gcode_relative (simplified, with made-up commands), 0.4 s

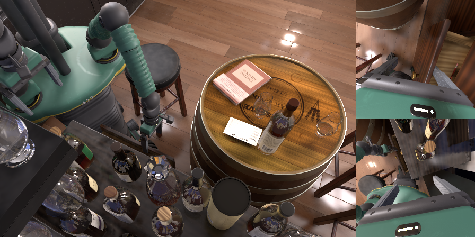R 360 -123 546, 0 1 -100, 31 -95 -1, 110. L 482 124 99, 7 -17 -98, 39 -90 19, 110. Base. Camera 979 -85 1172, -41 30 -86, 64 77 -4

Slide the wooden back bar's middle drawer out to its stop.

T1 G91 G1 X-0.1 Y0.6 Z0.1
T2 G91 G1 X-35.6 Y82.6 Z-0.3
M100 (base) 0.0 0.3 0.0
